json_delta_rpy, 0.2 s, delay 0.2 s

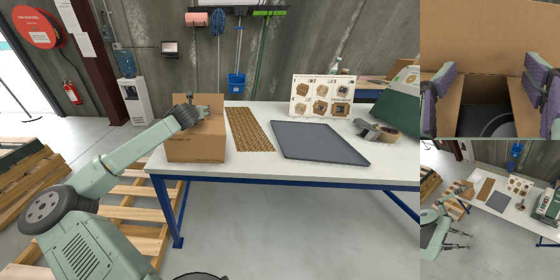R 883 -93 180, 90 -29 -31, -27 -96 13, 85. Base. Head -12 35. Camera 242 -18 455, 80 -17 -57, -21 -98 0

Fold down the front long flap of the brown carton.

{"arm": {"position": {"x": -1.6, "y": 0.4, "z": 10.2}}}
